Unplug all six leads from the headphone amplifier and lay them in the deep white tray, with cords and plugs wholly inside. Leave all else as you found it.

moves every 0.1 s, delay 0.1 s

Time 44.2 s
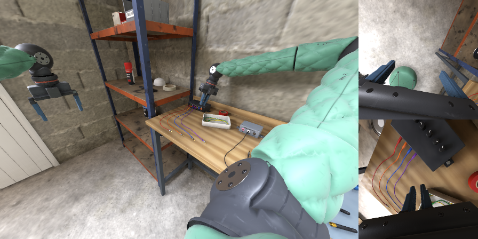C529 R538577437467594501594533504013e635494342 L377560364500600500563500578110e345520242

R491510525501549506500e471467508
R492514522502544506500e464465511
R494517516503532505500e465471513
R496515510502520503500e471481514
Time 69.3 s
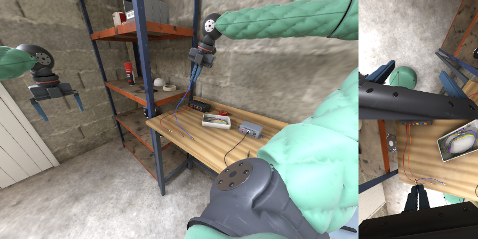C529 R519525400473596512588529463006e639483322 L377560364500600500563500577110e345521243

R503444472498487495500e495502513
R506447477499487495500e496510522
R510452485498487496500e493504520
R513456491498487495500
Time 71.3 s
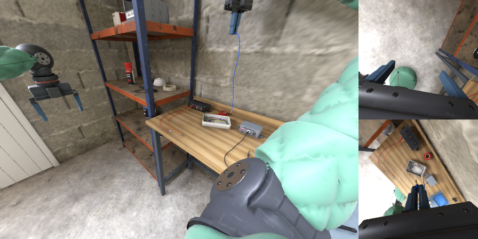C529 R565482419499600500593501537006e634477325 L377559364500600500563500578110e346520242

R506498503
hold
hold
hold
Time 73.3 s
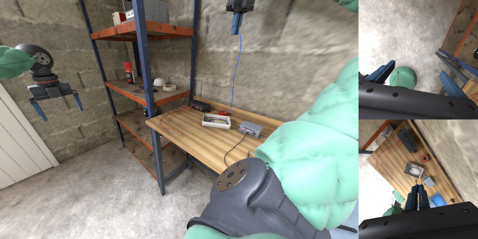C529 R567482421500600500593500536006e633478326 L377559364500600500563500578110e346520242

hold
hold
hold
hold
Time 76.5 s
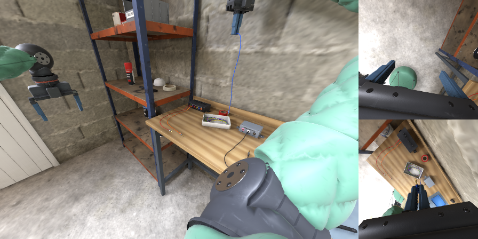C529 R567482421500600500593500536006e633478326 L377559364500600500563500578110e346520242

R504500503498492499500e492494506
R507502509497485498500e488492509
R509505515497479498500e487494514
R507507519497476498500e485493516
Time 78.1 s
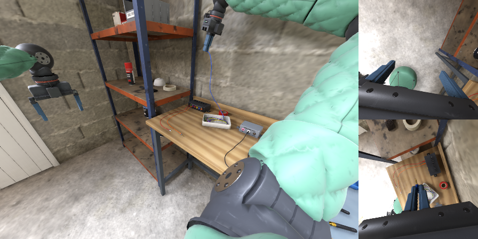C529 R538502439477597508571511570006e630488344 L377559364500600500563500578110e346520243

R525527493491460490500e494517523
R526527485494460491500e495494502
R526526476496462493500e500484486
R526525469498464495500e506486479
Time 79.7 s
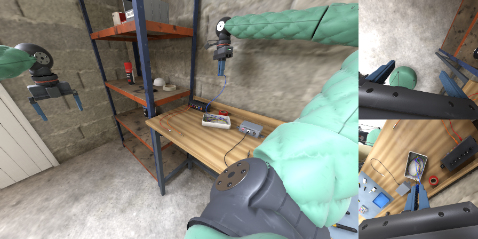C529 R559528423502598483476517595006e636486333 L377559364500600500563500578110e345520242

hold
R500498498
hold
hold
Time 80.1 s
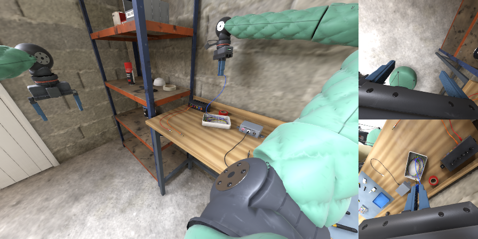C529 R558528423502598483476517595006e636486333 L377559364500600500563500578110e346520242

R506512491501488501500
R513527482502474501500e518525498
R521542474501464502500e526533491
R523549471500461502500e526533488
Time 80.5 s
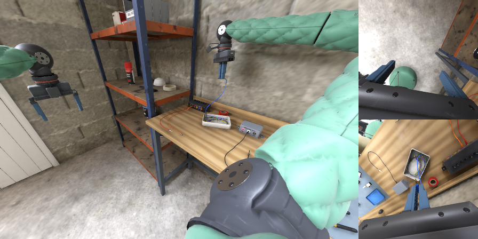C529 R562536418505599485454516587006e644495329 L377559364500600500563500578110e346520242

R520550472497470501500
R515545476494484499500
R508538483490501497500
R502530489487515497500
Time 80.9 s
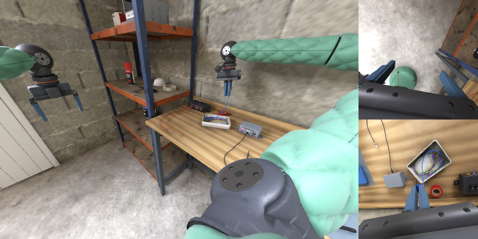C529 R569558408510598481426519565006e649502325 L377560364500600500563500578110e345521243

R495522492488524500500
R491516493491528502500
R487508494498524504500
R483505494504519506500
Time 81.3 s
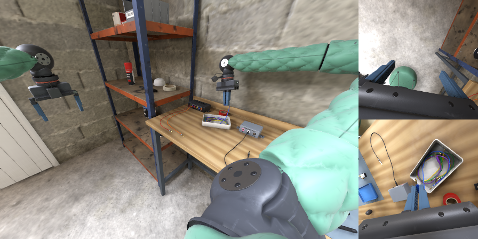C529 R567567405500594465451531582006e648501326 L377560364500600500563500577110e345521242

R480506494509512505500e503501494
R480510496511507503500e501500498
R483520499509500499500
R487530501507496495500
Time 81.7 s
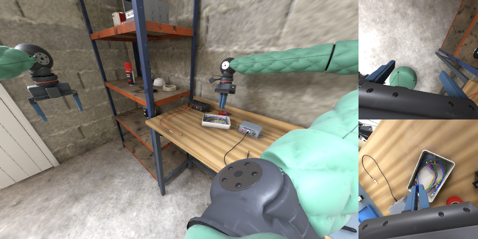C529 R559571404490597477463518591006e649500325 L377560364500600500563500578110e345521243

R490537503505493491500
R493537504503492490500
R495533503502493491500
R497525502502494492500
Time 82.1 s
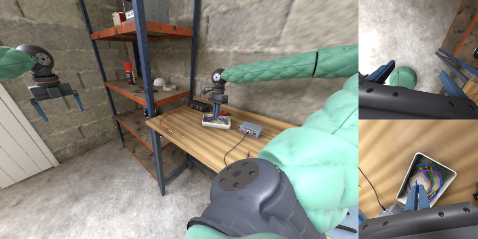C529 R555587406504598482456518588006e644502334 L377560364500600500563500577110e346521242

R499513500
hold
hold
R500498498
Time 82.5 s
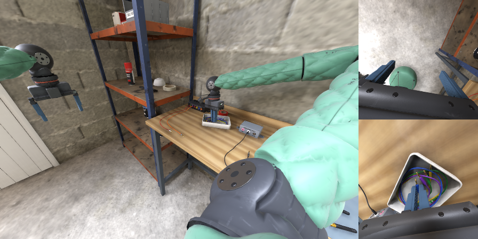C529 R555592406510598484454519587006e643502337 L377560364500600500563500578110e345521242

hold
hold
hold
R500498499
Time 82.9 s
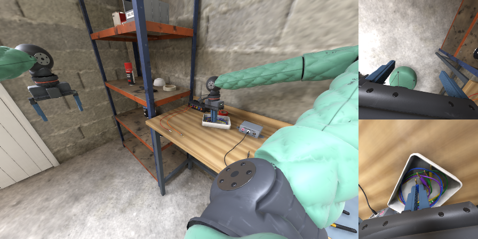C529 R555592406510598484454519587006e643502337 L377560364500600500563500578110e345521242

hold
hold
hold
hold
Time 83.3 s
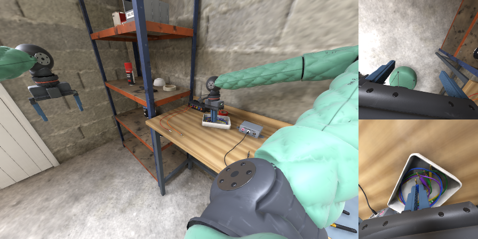C529 R555592406510598484454519587006e643502337 L377560364500600500563500578110e345521242

hold
hold
hold
hold
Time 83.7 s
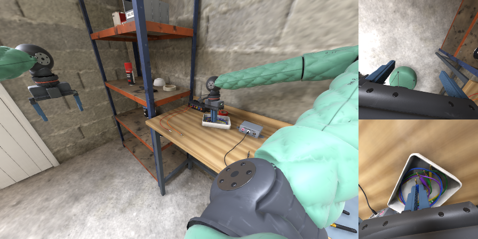C529 R555592406510598484454519587006e643502337 L377560364500600500563500578110e345521242

hold
hold
hold
hold
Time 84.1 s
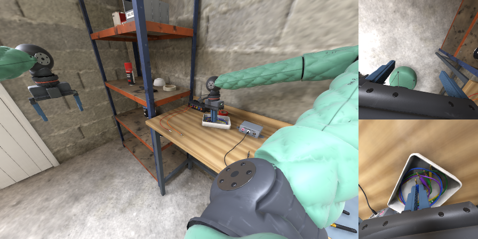C529 R555592406510598484454519587006e643502337 L377560364500600500563500578110e345521242

hold
hold
hold
hold
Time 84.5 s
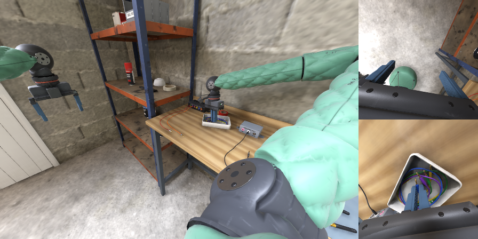C529 R555592406510598484454519587006e643502337 L377560364500600500563500578110e345521242

hold
hold
R500498499500500500511
hold
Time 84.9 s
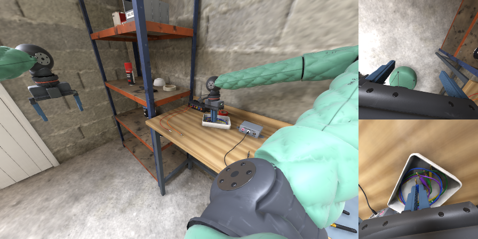C529 R555592406510598484454519587006e643502337 L377560364500600500563500578110e345521242

hold
R501499498
R501494498500503500500
R500485498499510499500
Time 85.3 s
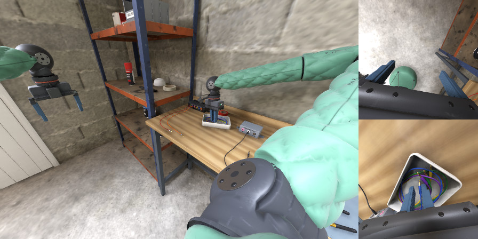C529 R555592406510598483455519587017e643502337 L377560364500600500563500578110e345521242

R498475502498520499500
R495468507498532500500
R490468516497543500496e488489509
R485475525496550500500e483490517
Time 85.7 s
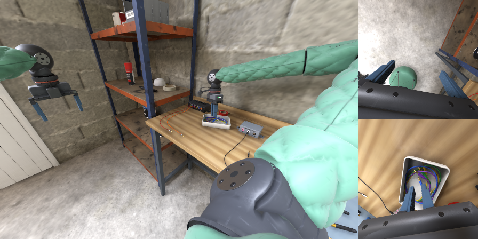C529 R552580410502597478496522597017e641497337 L377560364500600500563500578110e345521242

R480485532495553501500e482495523
R479492536496553503500e484499523
R478495537497554503500e484496520
R479497536497554504500e484493516
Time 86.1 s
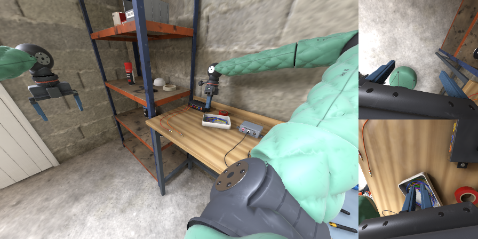C529 R544577424482596477564529571013e635493343 L377560364500600500563500578110e346521242

R478498537498555504500e483490514
R478499538499555505500e481486512
R479500537501553505500e476479510
R480503537502554505500e468471510
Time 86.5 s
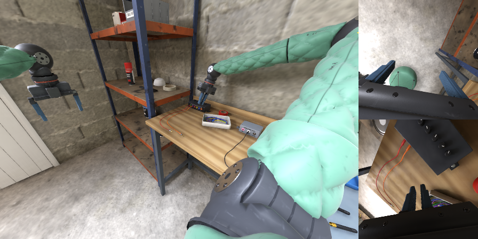C529 R535577441465594497594535504013e627485345 L377559364500600500563500578110e345521242

R481507534502551505500e459467513
R484513530503544504500e461476517
R487517524503537503500e470490520
R492518517503528502500e476496519
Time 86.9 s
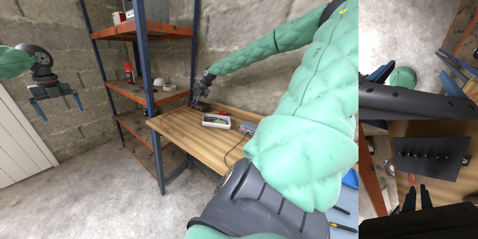C529 R528582454467592522575540448013e613474349 L377559364500600500563500578110e346520242

R497514509502518501500e478495516
R499506502502508500500
hold
hold
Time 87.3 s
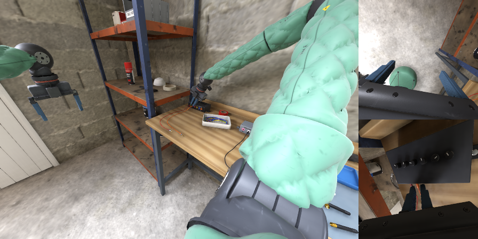C529 R527587457470591529565542436013e607471351 L377559364500600500563500578110e346520242

hold
hold
hold
R498503501500500501500
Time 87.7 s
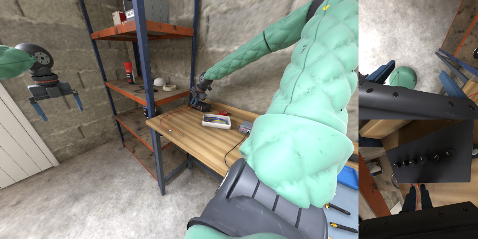C529 R527587457470591529565542437013e607471351 L377559364500600500563500578110e346520242

R497509503
R496511503
R496509502
R497505501
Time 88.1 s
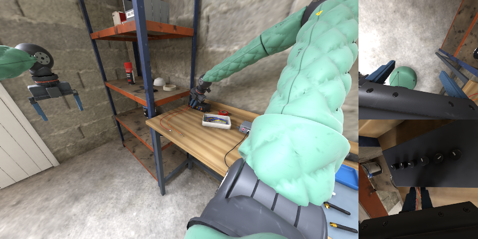C529 R525591459469591529565542437013e607474355 L377559364500600500563500578110e346520242

R499501500500500500487
hold
hold
hold
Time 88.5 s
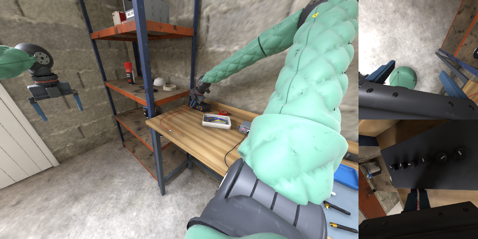C529 R525592459469591529565542437005e606474356 L377559364500600500563500578110e346520242

R500499498
R497499495
R493499491
R486499484
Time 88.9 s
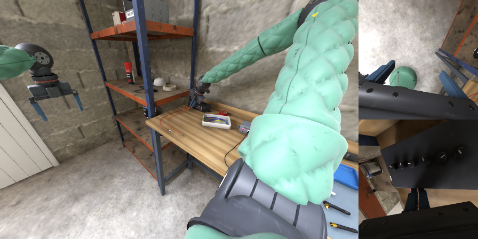C529 R523592458469591530565543437005e605473355 L377559364500600500563500578110e346520242

R482498479e483491504
R482492478500500500500
R483485479
R487475481500498500500
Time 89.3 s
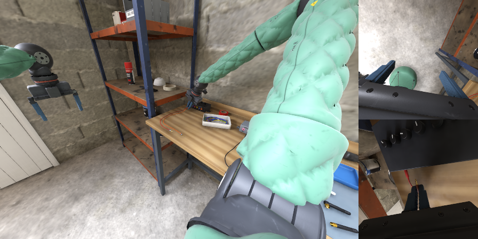C529 R516589450470591529565542437005e600466352 L377559364500600500563500578110e346520242

R490465482499496500500e511499491
R492454482499492499500e528512491
R494446483499487498500e532518492
R496439485498482497500e529520495
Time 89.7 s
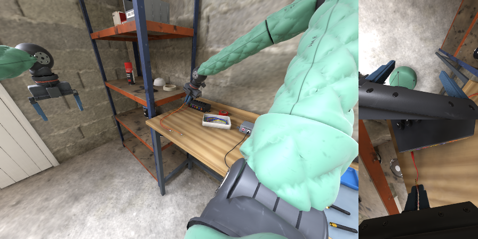C529 R513573443468591525572541444005e610468345 L378559364500600500563500578110e346520242

R496432486497479497500e523519499
R496427488497476496500e516517504
R497425489498475496500e507513508
R498426490498475495500e499509512
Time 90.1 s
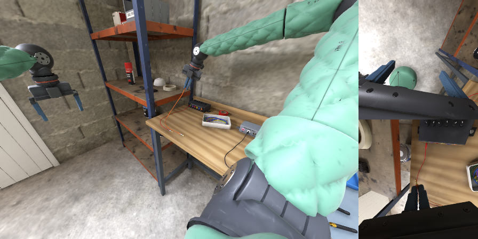C529 R511544438467594511589535470005e618473342 L377560364500600500563500578110e346521242

R498428490499475495500e492505514
R497430490499474495500e486500516
R495436490500474495500e481496517
R494446490500474496500e478495517
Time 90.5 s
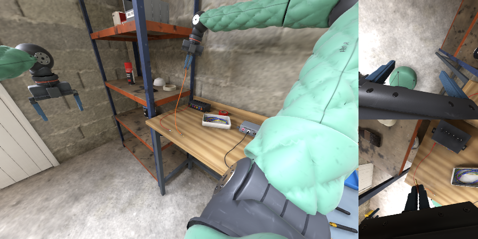C529 R510516435472596499596528503005e616473345 L377560364500600500563500578110e346521242

R493454489500474496500e477494517
R493463488501475495500
R493470488502475495500
R495476488502475496500
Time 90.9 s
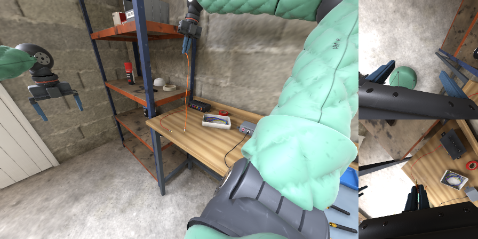C529 R508500431480598492590521539005e609471349 L377560364500600500563500578110e346521242

R498480488502475496500
R502483489502475496500e487499510
R506484490503475496500e489498506
R512483490504475496500e493495501
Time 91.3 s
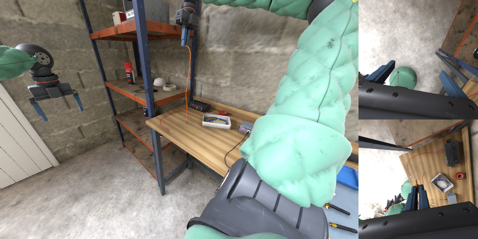C529 R508492427489599490570515570005e607470351 L377559364500600500563500578110e346520242

R517483491504475497500e498499501
R522482492504475497500e503505503
R525483493504475498500e506509503
R527485493504475498500e507505498
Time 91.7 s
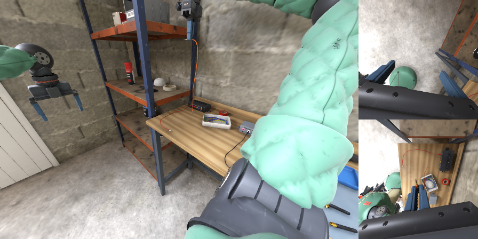C529 R517486424496600493541508591006e610472350 L378559364500600500563500578110e346520242

R526486492504476498500e507498491
R523488490504479498500e507494487
R521490488504483499500e508498490
R518493488503487499500e507498489
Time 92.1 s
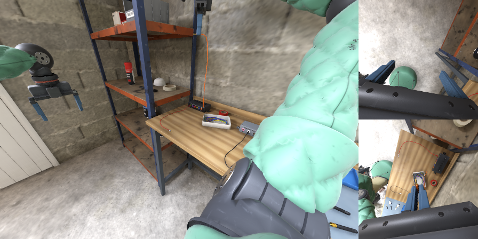C529 R527482421499600498511502599006e616472343 L377559364500600500563500578110e346521242

R514496489502492500500e504494487
R511498489501496500500e502494490
R508499489
R505500491
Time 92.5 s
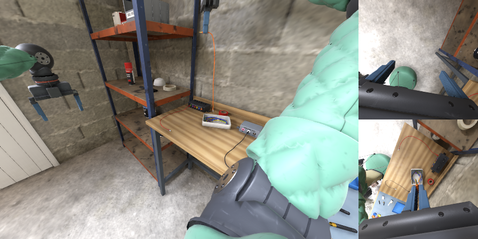C529 R531481417499600500503500600006e620471337 L377559364500600500563500578110e346521242

R503499494
hold
hold
hold
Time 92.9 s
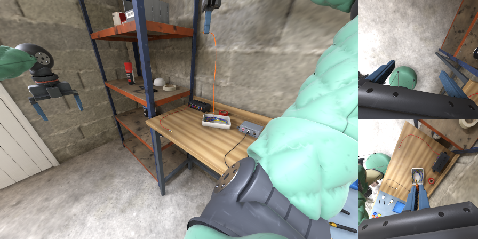C529 R532482416500600500503500600006e621471336 L377559364500600500563500578110e346521242

hold
hold
hold
hold
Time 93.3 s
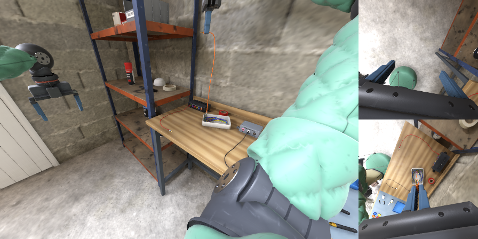C529 R532481416500600500503500600006e621471336 L377559364500600500563500578110e346521242

hold
hold
hold
hold
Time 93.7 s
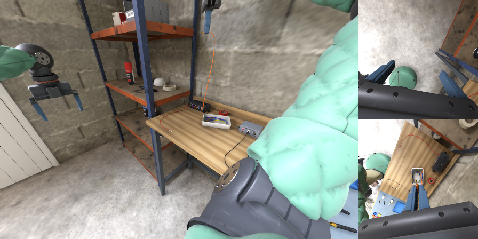C529 R532481416500600500503500600006e621471336 L377559364500600500563500578110e346521242

hold
hold
hold
hold
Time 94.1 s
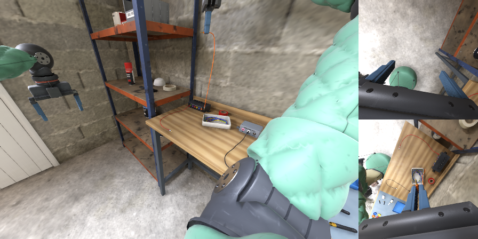C529 R532481416500600500503500600006e621471336 L377559364500600500563500578110e346521242

hold
hold
hold
hold
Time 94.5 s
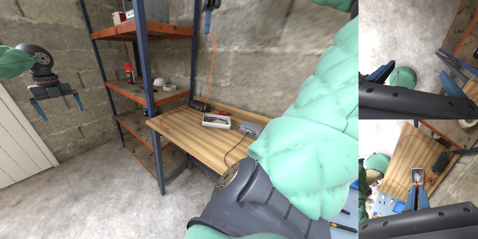C529 R532481416500600500503500600006e621471336 L377559364500600500563500578110e346521242

hold
hold
hold
hold
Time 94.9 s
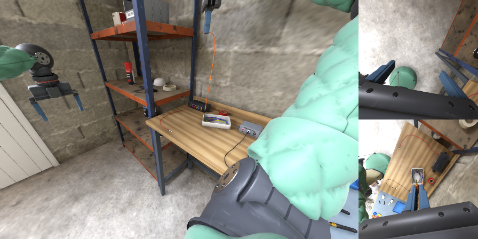C529 R532481416500600500503500600006e621471336 L377559364500600500563500578110e346521242

hold
hold
hold
hold
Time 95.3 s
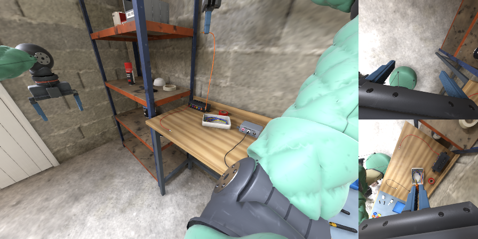C529 R532481416500600500503500600006e621471336 L377559364500600500563500578110e346521242

hold
hold
hold
hold
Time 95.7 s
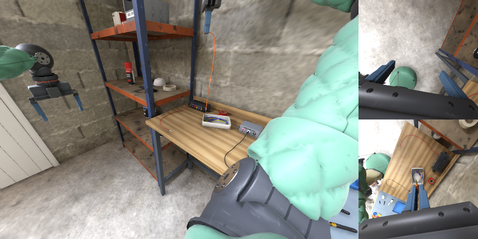C529 R532481416500600500503500600006e621471336 L377559364500600500563500578110e346521242

hold
hold
hold
hold
